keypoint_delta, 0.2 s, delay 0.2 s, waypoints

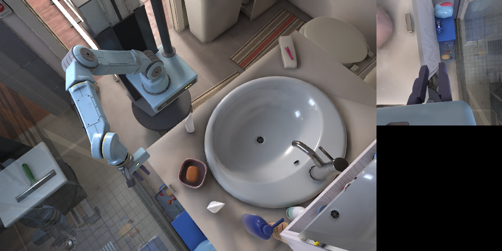R -237 855 116, 41 82 -40, -73 2 -69, 20. Camera 1755, -7 94 34, 100 8 0

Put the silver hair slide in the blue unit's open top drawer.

R573491457506499508507502508
